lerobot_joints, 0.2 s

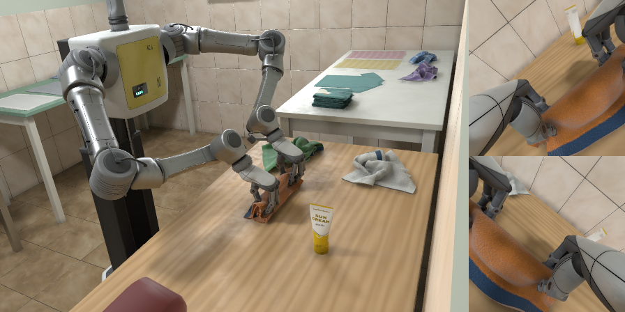R joints 44 41 -71 108 17 -73 79, 621 -115 31, 0 0 -100, 100 5 0, 11, tips 15 28 134, 26 54 136, 7 56 137, -11 53 132. L joints 77 39 -114 105 22 -53 111, 630 63 32, 0 -1 -100, -99 16 0, 10, tips 15 -28 135, 26 -54 136, 8 -55 137, -11 -53 132. Torso joints 753. Base. Camera 1066 -1055 686, -46 79 -42, 88 46 -9
{"right_j1.pos": 43.6, "right_j2.pos": 40.6, "right_j3.pos": -71.1, "right_j4.pos": 107.9, "right_j5.pos": 17.1, "right_j6.pos": -72.8, "right_j7.pos": 79.4, "right_grip.pos": 10, "right_thumb_x.pos": 14.8, "right_thumb_y.pos": 28.0, "right_thumb_z.pos": 134.5, "right_index_x.pos": 25.8, "right_index_y.pos": 54.5, "right_index_z.pos": 135.8, "right_middle_x.pos": 7.2, "right_middle_y.pos": 55.6, "right_middle_z.pos": 137.5, "right_ring_x.pos": -11.2, "right_ring_y.pos": 53.1, "right_ring_z.pos": 132.2, "left_j1.pos": 77.4, "left_j2.pos": 39.1, "left_j3.pos": -113.5, "left_j4.pos": 104.7, "left_j5.pos": 22.2, "left_j6.pos": -53.0, "left_j7.pos": 111.3, "left_grip.pos": 10, "left_thumb_x.pos": 14.8, "left_thumb_y.pos": -27.9, "left_thumb_z.pos": 134.9, "left_index_x.pos": 26.3, "left_index_y.pos": -54.1, "left_index_z.pos": 135.8, "left_middle_x.pos": 7.7, "left_middle_y.pos": -54.8, "left_middle_z.pos": 136.5, "left_ring_x.pos": -11.2, "left_ring_y.pos": -53.3, "left_ring_z.pos": 132.0, "t1.pos": 753.4, "forward.pos": 0.0, "left.pos": 0.0, "turn_left.pos": 0.0}

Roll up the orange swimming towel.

{"right_j1.pos": 43.7, "right_j2.pos": 40.8, "right_j3.pos": -71.0, "right_j4.pos": 108.2, "right_j5.pos": 17.1, "right_j6.pos": -72.7, "right_j7.pos": 79.2, "right_grip.pos": 0, "right_thumb_x.pos": 21.4, "right_thumb_y.pos": 76.4, "right_thumb_z.pos": 112.8, "right_index_x.pos": 17.2, "right_index_y.pos": 28.3, "right_index_z.pos": 121.5, "right_middle_x.pos": 5.1, "right_middle_y.pos": 38.3, "right_middle_z.pos": 127.8, "right_ring_x.pos": -10.9, "right_ring_y.pos": 45.7, "right_ring_z.pos": 128.6, "left_j1.pos": 77.5, "left_j2.pos": 39.3, "left_j3.pos": -113.5, "left_j4.pos": 104.9, "left_j5.pos": 22.2, "left_j6.pos": -53.0, "left_j7.pos": 111.2, "left_grip.pos": 0, "left_thumb_x.pos": 21.8, "left_thumb_y.pos": -78.9, "left_thumb_z.pos": 111.7, "left_index_x.pos": 17.6, "left_index_y.pos": -28.8, "left_index_z.pos": 122.5, "left_middle_x.pos": 4.9, "left_middle_y.pos": -38.7, "left_middle_z.pos": 127.8, "left_ring_x.pos": -10.9, "left_ring_y.pos": -46.0, "left_ring_z.pos": 128.5, "t1.pos": 753.3, "forward.pos": 0.0, "left.pos": 0.0, "turn_left.pos": 0.0}
